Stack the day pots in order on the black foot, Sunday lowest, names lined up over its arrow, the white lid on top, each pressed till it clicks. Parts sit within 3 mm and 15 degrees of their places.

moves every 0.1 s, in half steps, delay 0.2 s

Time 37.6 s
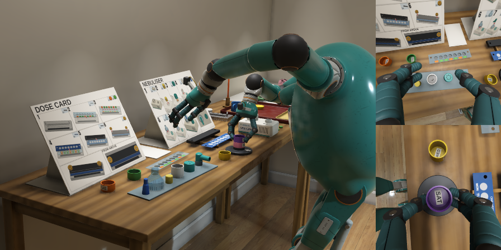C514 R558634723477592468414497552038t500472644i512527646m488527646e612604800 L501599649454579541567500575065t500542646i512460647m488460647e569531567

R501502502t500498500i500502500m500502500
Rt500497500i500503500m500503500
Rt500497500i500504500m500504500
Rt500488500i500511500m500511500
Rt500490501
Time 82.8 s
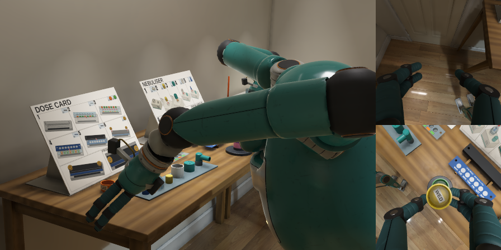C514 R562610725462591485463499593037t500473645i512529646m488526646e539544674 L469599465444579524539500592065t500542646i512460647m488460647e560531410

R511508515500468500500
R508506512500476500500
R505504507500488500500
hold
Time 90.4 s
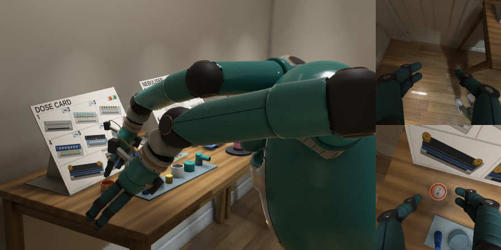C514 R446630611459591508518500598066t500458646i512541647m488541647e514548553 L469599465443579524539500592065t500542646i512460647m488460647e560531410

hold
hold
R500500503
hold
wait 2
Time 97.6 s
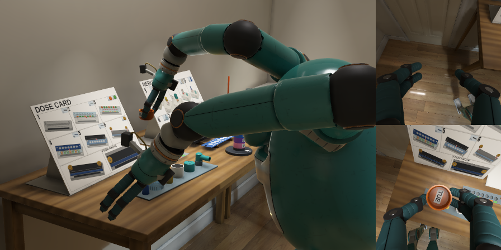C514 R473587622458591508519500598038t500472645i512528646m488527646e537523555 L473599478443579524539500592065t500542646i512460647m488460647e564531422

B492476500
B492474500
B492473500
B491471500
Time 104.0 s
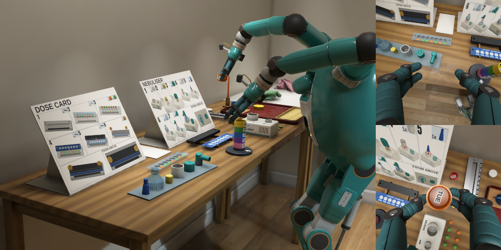C514 R544587814458591508518500598038t500472645i512528646m488527646e608523748 L545599670443579524539500592065t500542646i512460647m488460647e636531615

E532500
E563500
E595500
E623500
E642500
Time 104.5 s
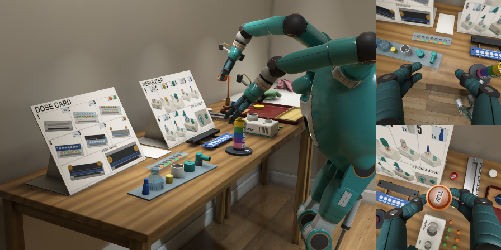C514 R544587815458591508518500598038t500472645i512528646m488527646e608523748 L545599670443579524539500592065t500542646i512460647m488460647e636531615

E651500
E648500
E635500
E612500
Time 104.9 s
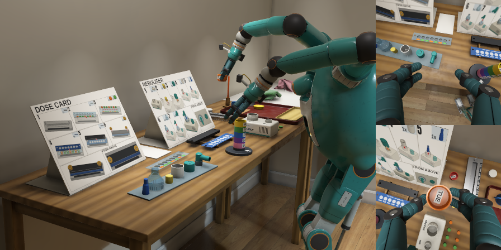C514 R544587815458591508518500598038t500472645i512528646m488527646e608523748 L545599670443579524539500592065t500542646i512460647m488460647e636531615

E580500
hold
hold
hold
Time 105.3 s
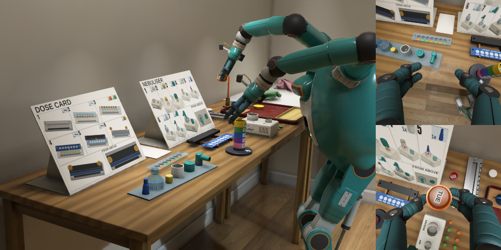C514 R544587815458591508518500598038t500472645i512528646m488527646e608523748 L545599670443579524539500592065t500542646i512460647m488460647e636531615

hold
hold
hold
hold
R498500523500500504500
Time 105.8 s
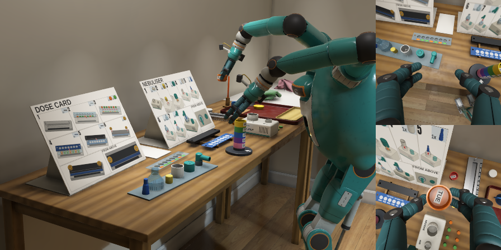C514 R544587815458591508518500598038t500472645i512528646m488527646e608523748 L545599670443579524539500592065t500542646i512460647m488460647e636531615

R497500551501498507500
R495502575502498510500
R493502584501498512500
R492504586502500514500t500527490m500476492
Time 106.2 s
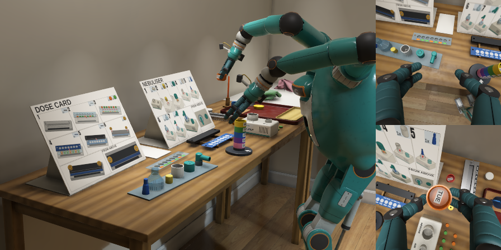C514 R543586822455589508517500598038t500472645i512528646m488527646e605521751 L545599670443579524539500592065t500542646i512460647m488460647e636531615

R491502588502498514500e453482571
R487502588502498514500e452488577
R480504590502498514500e453496580
R474508587504498515500e457502582
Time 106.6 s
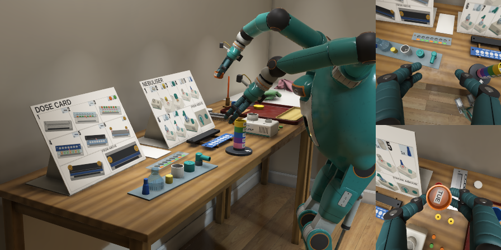C514 R540586841446584508516501599038t500472645i512528646m488527646e594518765 L545599670443579524539500592065t500542646i512460647m488460647e636531615

R468506586503498517500
R462508586503498517500
R461508583503498517500
R464508570502500516500
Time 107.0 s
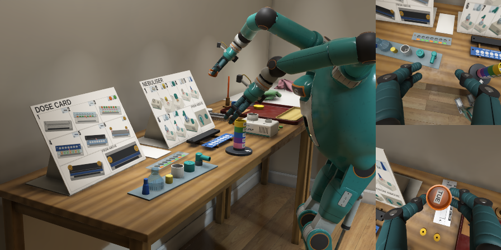C514 R534588860437577509514500599038t500472645i512528646m488527646e585518783 L545599670443579524539500592065t500542646i512460647m488460647e636531615

R472506553501500512500
R485504528501500507500
hold
R501500498502500501500
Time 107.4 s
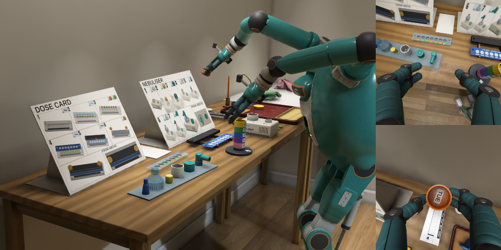C514 R526589874429570509514501599038t500472645i512528646m488527646e579522798 L545599670443579524539500592065t500542646i512460647m488460647e636531615

hold
R500500500
Re489538486
Re478580475
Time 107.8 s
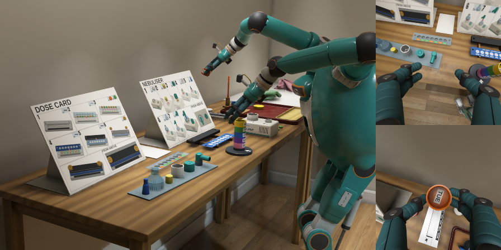C514 R526589874429569510514500599038t500472645i512528646m488527646e579523799 L545599670443579524539500592065t500542646i512460647m488460647e636531615

Re477602474
R498500499e481604483
Re488604492
R500498500499502502500e494604499
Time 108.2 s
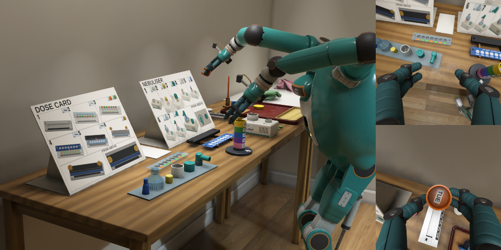C514 R526589874429570510514500599038t500472645i512528646m488527646e575537795 L545599670443579524539500592065t500542646i512460647m488460647e636531615

Re499604508
R498502499e503602517
Re511596525
Re515592531
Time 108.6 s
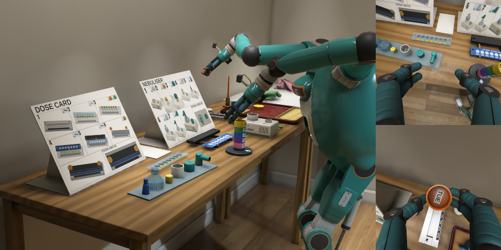C514 R527589874429570510514500599038t500472645i512528646m488527646e573559795 L545599670443579524539500592065t500542646i512460647m488460647e636531615

Re519590537
Re522586545
R497498501e526578549
Re531574553
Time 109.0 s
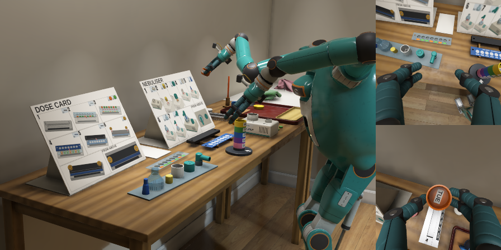C514 R527589874429570510514500599038t500472645i512528646m488527646e576580801 L545599670443579524539500592065t500542646i512460647m488460647e636531615

Re536568558
Re538562563
R500500500e540556566
Re543550570
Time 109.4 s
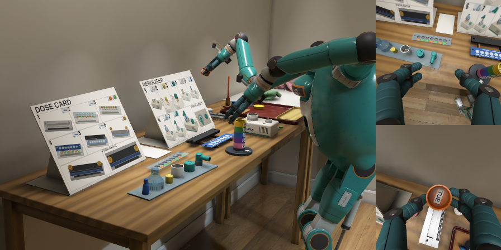C514 R526589874429570510514500599038t500472645i512528646m488527646e583596813 L545599670443579524539500592065t500542646i512460647m488460647e636531615

R499500502501500503500e547540571
R499500502e548532574
R500500500e535518553
Re514506522
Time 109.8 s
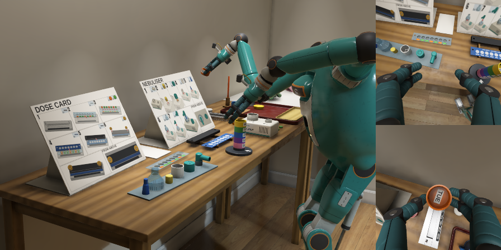C514 R526589874429570511514499599038t500472645i512528646m488527646e592606828 L545599670443579524539500592065t500542646i512460647m488460647e636531615

hold
hold
hold
R504502476499490497500
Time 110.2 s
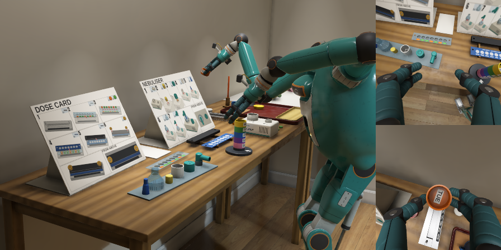C514 R526589874429570511514500599038t500472645i512528646m488527646e597609834 L545599670443579524539500592065t500542646i512460647m488460647e636531615

R510504448500480496500
R515504423502474496500e517518501
R517506409502468495500e545524546
R518510405503466493500e554516570
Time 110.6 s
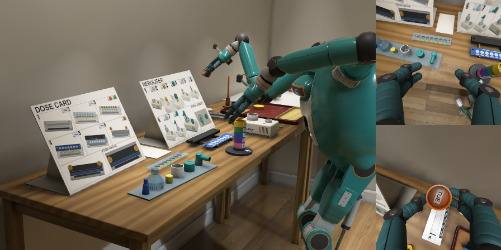C514 R528590866429571504505499600038t500472645i512528646m488527646e597610833 L545599670443579524539500592065t500542646i512460647m488460647e636531615

R521512404502464490500e543506561
R521512400501464492500e527500543
R519512399501464492500e516496529
R518510401501464492500e506492520
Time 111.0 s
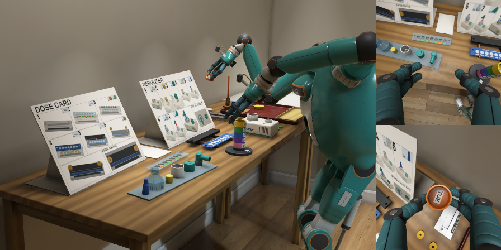C514 R532592845435575489480497598038t500472645i512528646m488527646e606613843 L545599670443579524539500592065t500542646i512460647m488460647e636531615

R520506402501464492500e503484523
R520508402503464493500e501476531
R518508401503464493500e497468536
R518510401503464493500e491462535
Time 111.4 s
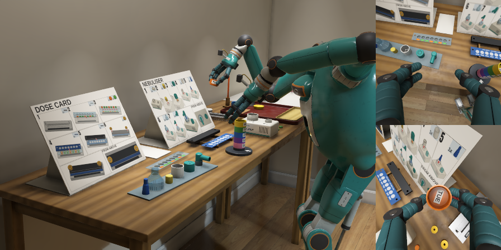C514 R537594823444579475455496589038t500472645i512528646m488527646e608612849 L545599670443579524539500592065t500542646i512460647m488460647e636531615

R518508401503464493500e482456529
R518508401502464495500e476450524
R518508401504464495500e468446517
R518508401504464495500e461444504
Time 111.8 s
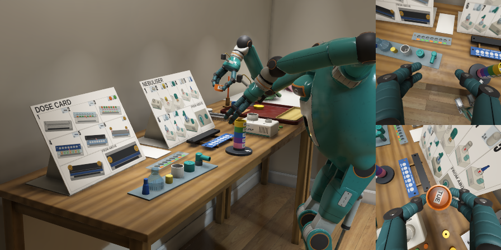C514 R542596802456583465433496574038t500472645i512528646m488527646e606604856 L545599670443579524539500592065t500542646i512460647m488460647e636531615

R516506400504464495500e455460478
R516508400504464495500
R517508398506464496500
R518510401506466496500
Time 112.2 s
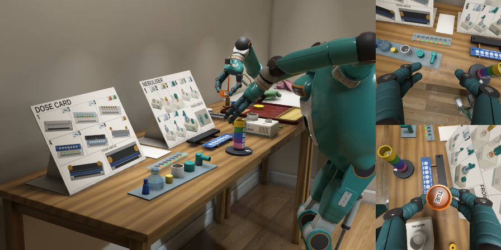C514 R546598780470586458415496553038t500472645i512528646m488527646e598593856 L545599670443579524539500592065t500542646i512460647m488460647e636531615

R519512403506468496500
R518514405506468496500
R517514407507470499500
R517518409507472499500
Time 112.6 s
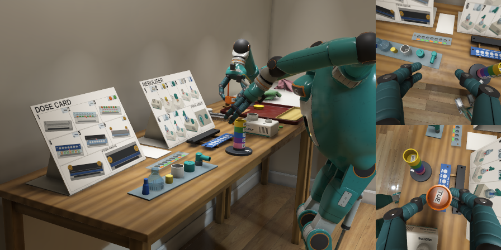C514 R551601759484589457405497530038t500472645i512528646m488527646e588592841 L545599670443579524539500592065t500542646i512460647m488460647e636531615

R516522415505474498500
R514522425503478499500
R511520441503484499500
R506512468502492501500
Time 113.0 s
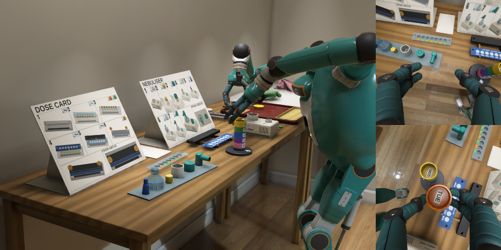C514 R555605739494591459400498509038t500472645i512528646m488527646e582590826 L545599670443579524539500592065t500542646i512460647m488460647e636531615

hold
R500500500
hold
R502500496
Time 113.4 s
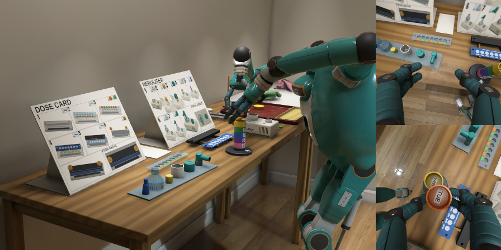C514 R556607733496591460400497504038t500472645i512528646m488527646e580589819 L545599670443579524539500592065t500542646i512460647m488460647e636531615

R505500478501502498500
R509502460501504498500
R511506457502504501500
R509508465
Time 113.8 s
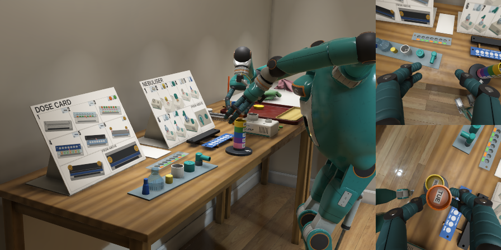C514 R557607730496592460400498505038t500472645i512528646m488527646e580589817 L545599670443579524539500592065t500542646i512460647m488460647e636531615

R505510480500502500500
R502514495
R502516501
R500516500
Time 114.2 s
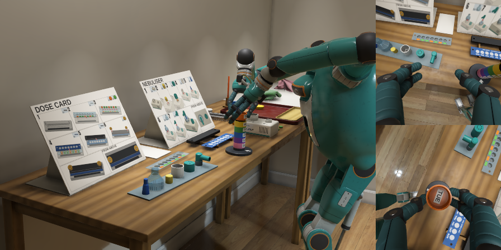C514 R558609724495592461400498507038t500472645i512528646m488527646e580589811 L545599670443579524539500592065t500542646i512460647m488460647e636531615

R500518500
R500520500
R499524502
R499530502t500529488i500476493m500477493
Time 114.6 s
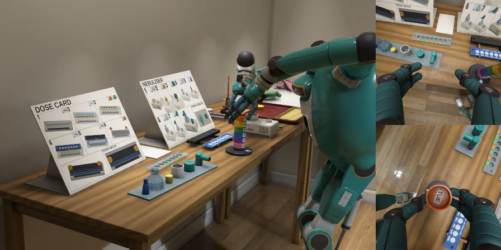C514 R558611724495591460400497507038t500472645i512528646m488527646e581591812 L545599670443579524539500592065t500542646i512460647m488460647e636531615

hold
hold
R502514501
R502502501
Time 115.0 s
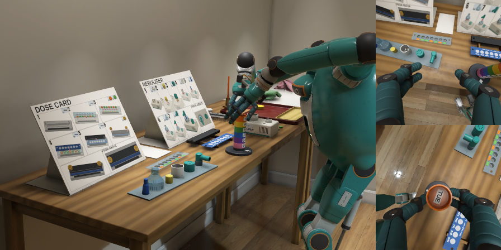C514 R558612724494591459400497507038t500473644i512528646m488527646e581591812 L545599670443579524539500592065t500542646i512460647m488460647e636531615

R500498500
R500494500
hold
R500494500
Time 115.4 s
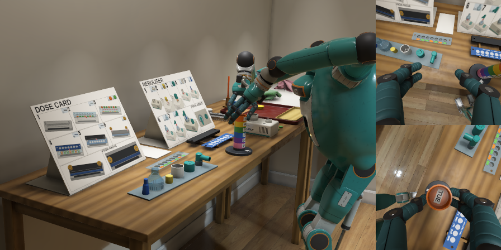C514 R558611724495592460400497507038t500473644i512528646m488527646e580591812 L545599670443579524539500592065t500542646i512460647m488460647e636531615

hold
hold
R502498501t500522493i500481495m500482495
R502500501t500508498i500493499m500494499
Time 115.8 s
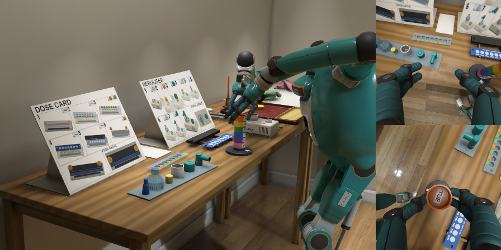C514 R558611724495592461400497507038t500473644i512529646m488527646e580591811 L545599670443579524539500592065t500542646i512460647m488460647e636531615

R500500500t500499500i500501500m500501500
Rt500498500i500502500m500502500
Rt500497500i500503500m500503500
R501498503t500497500i500504500m500504500
R502482516t500488500i500511500m500511500
R502462529i500509500
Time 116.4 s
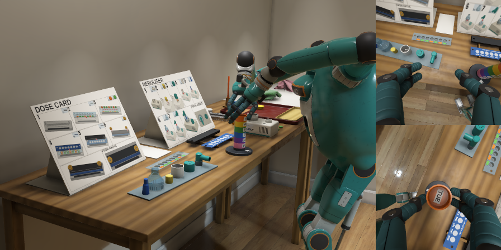C514 R558611724495592460400497507044t500469645i512531647m488530647e580591811 L545599670443579524539500592065t500542646i512460647m488460647e636531615

R502452545
R499454556500502500500e491470551
R495476575498504499500t500499501e501474577
R490500592496506498500e516498591
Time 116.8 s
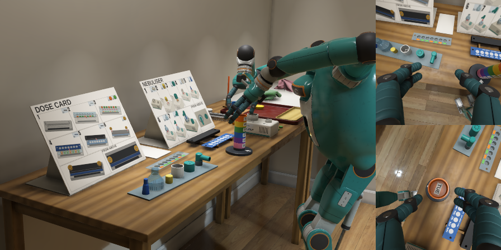C514 R559604730495592460400497507064t500459645i512540647m488540647e579588815 L545599670443579524539500592065t500542646i512460647m488460647e636531615

R490518601496508498500
R492524602496508498500
R492522602498508499500
R493524604498508499500
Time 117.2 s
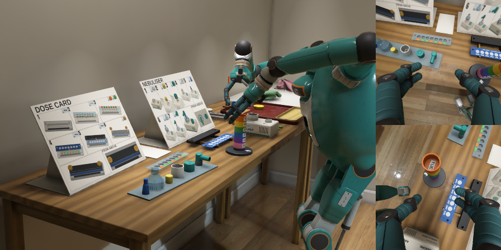C514 R557602748493591459401498511066t500458646i512540647m488541647e582587834 L545599670443579524539500592065t500542646i512460647m488460647e636531615

R497522604496508500500
R497522604496508500500
R498522602498508499500
R498520602498508499500
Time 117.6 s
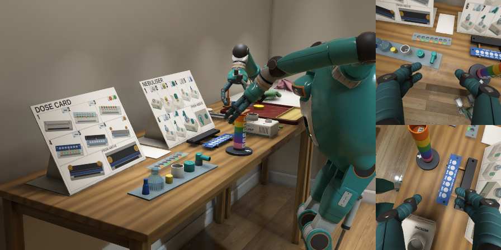C514 R555607771490589456402498518066t500458646i512540647m488541647e594591853 L545599670443579524539500592065t500542646i512460647m488460647e636531615

R497520604496510500500
R497520604496510500500
R493520604497510501500
R487520602497510501500
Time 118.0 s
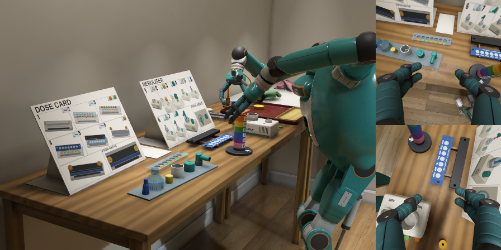C514 R555611793487588454403499524066t500458646i512540647m488541647e609592868 L545599670443579524539500592065t500542646i512460647m488460647e636531615

R483520602496510500500e551508523
R477518599496512500500e540512513
R466518595496512500500e525504509
R453518591497512503500
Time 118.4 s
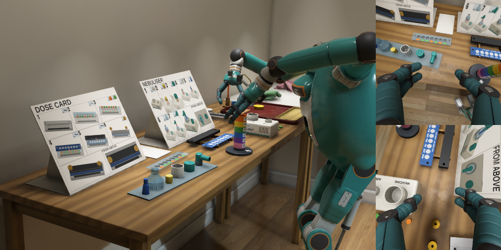C514 R552615816483586453405499532066t500458646i512540647m488541647e623592877 L545599670443579524539500592065t500542646i512460647m488460647e636531615

R439518582497512503500
R430518574496514500500
R419518558496512500500
R419524543497512503500
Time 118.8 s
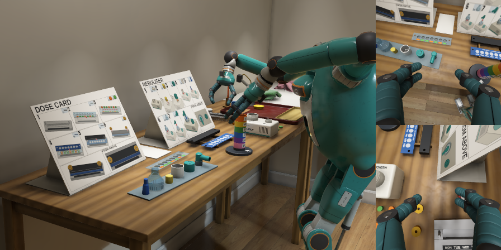C514 R542619835478584451408500540066t500458646i512540647m488541647e625592877 L545599670443579524539500592065t500542646i512460647m488460647e636531615

R440538526
R468548512501504503500
R488534503
hold
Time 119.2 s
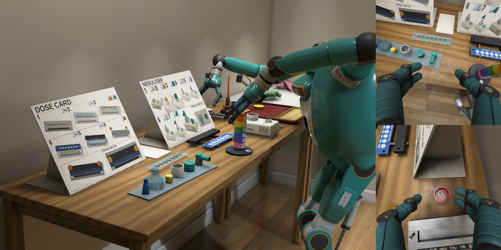C514 R526625845474582449412501547066t500458646i512540647m488541647e615591872 L545599670443579524539500592065t500542646i512460647m488460647e636531615

hold
hold
R499516493
R499534488t500504500i500496500m500496500
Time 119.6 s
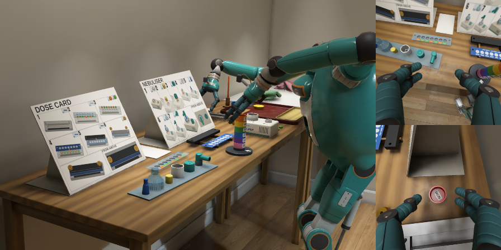C514 R524629845473582450412500547066t500458646i512540647m488541647e614593871 L545599670443579524539500592065t500542646i512460647m488460647e636531615

R497544488t500507499i500494500m500494500
R496542489t500503500i500497500m500497500
R497540492t500509498i500493499m500493499
R498534495t500499500i500501500m500501500
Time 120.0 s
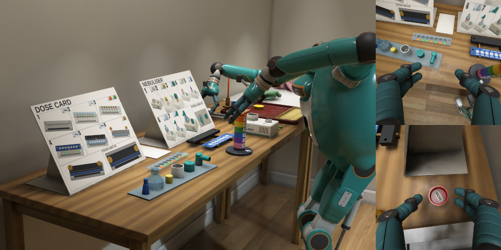C514 R524635844473582450412500548060t500461646i512538647m488538647e614596869 L545599670443579524539500592065t500542646i512460647m488460647e636531615

R499520497i500501500m500501500
hold
hold
Rt500504500i500496500m500496500
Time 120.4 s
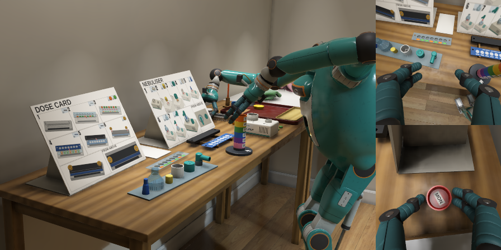C514 R523642842473582450412500548055t500464645i512536647m488536646e614598867 L545599670443579524539500592065t500542646i512460647m488460647e636531615

Rt500505500i500495500m500495500
Rt500505500i500495500
Rt500505500i500495500m500495500
Rt500505500i500495500m500495500
Rt500505500i500495500m500495500
